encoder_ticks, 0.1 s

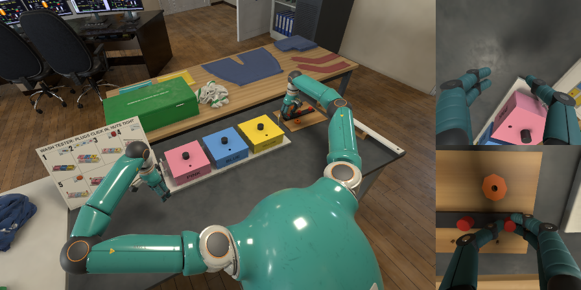R joints 116 75 -86 50 103 -90 -88, 629 -475 34, -1 0 -100, 1 100 0, 10, tips 0 -14 144, 12 12 146, -12 14 146. L joints 134 102 -85 118 -68 96 71, 425 330 125, 0 0 -100, 91 42 0, 59, tips 0 38 146, 12 -37 147, -12 -38 147. Torso joints 336. Base. Camera -130 270 850, 66 -25 -71, -44 -90 -9
3373,2896,1064,2617,3218,1026,1043,10,0,-14,144,12,12,146,-12,14,146,3571,3206,1085,3392,1272,3141,2851,59,0,38,146,12,-37,147,-12,-38,147,336,0,0,2048

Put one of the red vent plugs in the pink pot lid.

3376,2896,1065,2617,3217,1023,1043,0,0,2,137,12,-1,141,-12,1,140,3571,3206,1085,3392,1272,3141,2851,59,0,39,146,12,-37,147,-12,-38,147,336,0,0,2048
